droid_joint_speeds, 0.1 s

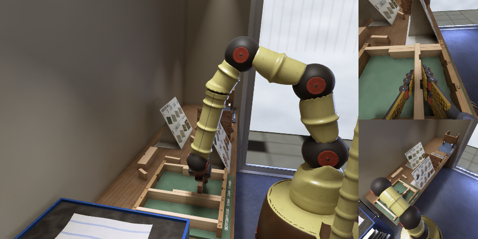R joints -9 17 43 108 -85 48 -16, 491 -131 884, 19 -72 -67, -97 -26 0, 18. Torso joints 245. Base. Camera 103 880 1506, 44 -85 -30, -89 -46 2

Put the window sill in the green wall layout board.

[-0.01, 0.03, 0.01, -0.03, 0.00, 0.00, 0.01, 0.94, 0.000, 0.000, 0.000, 0.00]
